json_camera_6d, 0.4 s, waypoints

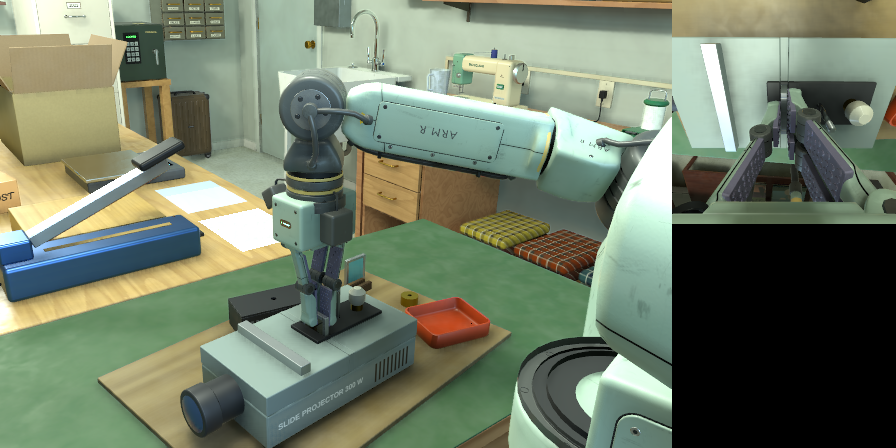R -25 102 723, -1 93 36, 73 -24 64, 5. Base. Camera 471, 2 -93 -36
{"arm": {"position": [-0.025, 0.102, 0.723], "rotation": [-0.683, -0.270, 0.679, 0.730, -0.238, 0.640], "gripper": 0.005}, "base": [0.000, 0.000, 0.000]}

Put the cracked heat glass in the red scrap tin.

{"arm": {"position": [-0.014, 0.028, 0.702], "rotation": [-0.591, -0.304, 0.747, 0.806, -0.261, 0.531], "gripper": 0.000}, "base": [0.000, 0.000, 0.000]}
